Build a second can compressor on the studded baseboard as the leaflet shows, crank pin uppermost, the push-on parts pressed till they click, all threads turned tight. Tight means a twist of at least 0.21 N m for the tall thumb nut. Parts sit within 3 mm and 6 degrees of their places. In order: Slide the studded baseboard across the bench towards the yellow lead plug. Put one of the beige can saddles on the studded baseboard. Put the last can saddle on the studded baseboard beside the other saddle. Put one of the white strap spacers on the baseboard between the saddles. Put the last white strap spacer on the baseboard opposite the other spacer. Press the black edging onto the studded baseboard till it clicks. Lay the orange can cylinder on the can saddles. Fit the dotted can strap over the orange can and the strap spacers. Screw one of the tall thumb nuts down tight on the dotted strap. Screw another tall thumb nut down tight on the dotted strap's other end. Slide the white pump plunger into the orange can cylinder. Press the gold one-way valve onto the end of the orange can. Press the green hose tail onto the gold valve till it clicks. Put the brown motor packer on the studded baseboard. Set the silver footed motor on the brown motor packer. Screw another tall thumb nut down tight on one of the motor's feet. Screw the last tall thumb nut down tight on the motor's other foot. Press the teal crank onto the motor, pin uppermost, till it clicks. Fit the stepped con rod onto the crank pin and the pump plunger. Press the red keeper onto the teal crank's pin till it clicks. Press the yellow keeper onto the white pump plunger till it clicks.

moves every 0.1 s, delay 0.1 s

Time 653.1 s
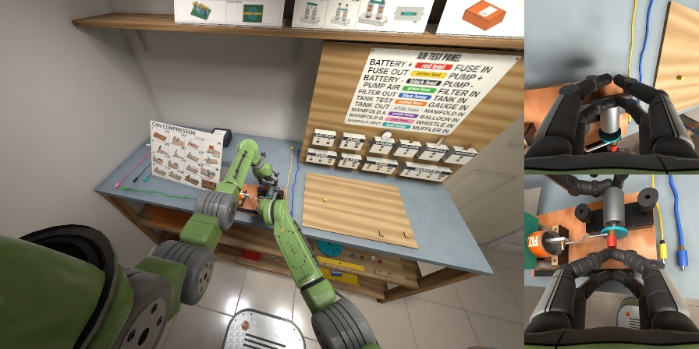C548 R501680359490581558595525482000t518494643i518505643m482505642r482494643e538630251 L508679395543590508589459480001t518509644i518493645m482499639r482511645e465613315

Rt500512493i500481489m500481489r500520488 Lt500476486i500532476m500520485r500468476
Rt500505497i500490495m500490495r500510495 Lt500483490i500525483m500514490r500475483
Rt500498501i500500501m500500501r500501500 Lt500490495i500516491m500506497r500484492
Rt500495502i500505503m500505503r500496502 Lt500497498i500506497m500497502r500493498
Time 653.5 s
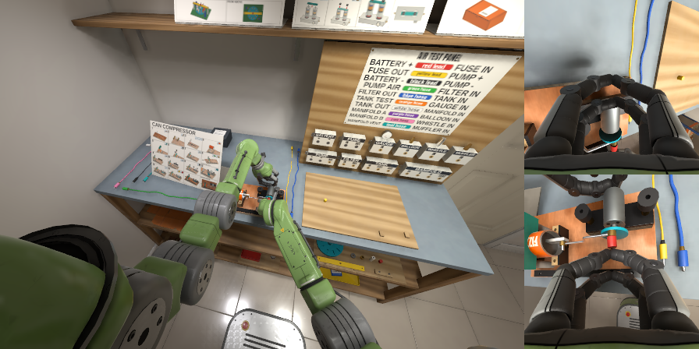C548 R501680359490581558595525482000t518493643i518505643m482505642r482494643e538630251 L508679395543590507589459480000t518505643i518496643m482500637r482509643e465613315

Rm500504502 Lt500504502i500497502m500489507r500502503
Rt500499500i500502500m500501500r500499500 Lt500504501i500497502m500489506
Rt500512494i500484491m500484491r500516491 Lt500503501r500501501
Rt500522488i500470480m500470481r500529481 Lt500494497i500509495m500498501r500490495
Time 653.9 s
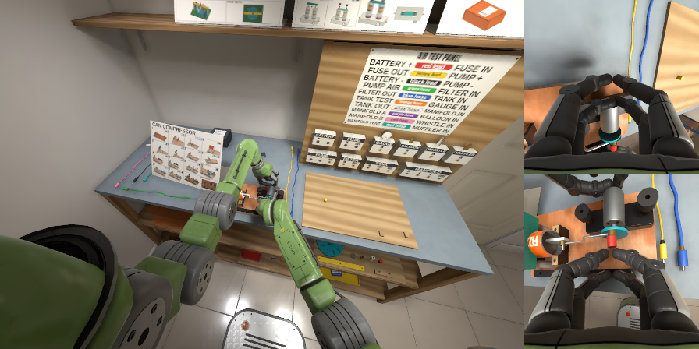C548 R501680359490581558595525482002t519490644i518508645m482508644r482492644e538630251 L508679395543590508589459480000t518509644i518493645m482499639r482511646e465613315

Rt500521488i500471480m500470480r500529480 Lt500482491i500524485m500511493r500477485
Rt500513493i500481488m500480488r500520488 Lt500476486i500532477m500520485r500468477
Rt500506497i500490495m500489495r500511495 Lt500482490i500525483m500515490r500474483
Rt500499500i500499500m500499500r500502500 Lt500490494i500517490m500507496r500483491
